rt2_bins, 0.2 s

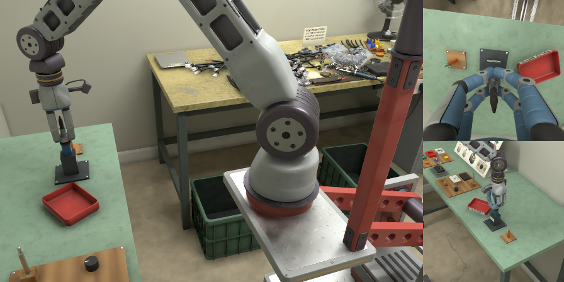R 778 -310 123, 0 0 -100, -13 99 0, 0, tips 19 -4 146, 18 6 146, -18 4 146, -18 -6 146. Camera 665 598 613, -27 -81 -52, -95 31 0

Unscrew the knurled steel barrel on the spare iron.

0 129 128 128 128 128 212 255 128 120 132 128 137 134 128 137 134 128 118 134
